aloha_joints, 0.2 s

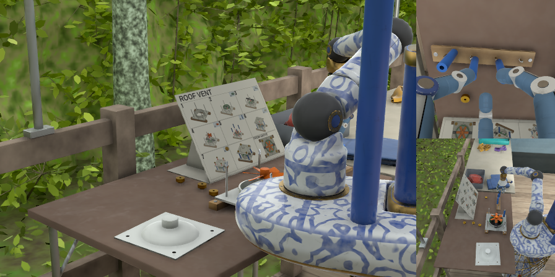R joints -56 -61 -115 81 -55 74 -95, 71 -541 167, 0 1 -100, 77 64 0, 31, tips 0 -24 147, 20 12 146, -20 12 147. Torso joints 579. Base. Camera -105 1331 665, 29 -92 -27, -95 -30 0
[-0.970, -1.058, -2.005, 1.414, -0.966, 1.294, -1.660, 0.22, 0.000, -0.024, 0.147, 0.020, 0.012, 0.146, -0.020, 0.012, 0.147, 0.579, 0.000, 0.000, 0.000]

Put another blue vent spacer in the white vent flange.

[-1.069, -1.152, -2.041, 1.164, -0.998, 1.355, -1.769, 0.22, 0.000, -0.023, 0.147, 0.021, 0.012, 0.146, -0.020, 0.012, 0.147, 0.579, 0.000, 0.000, 0.000]
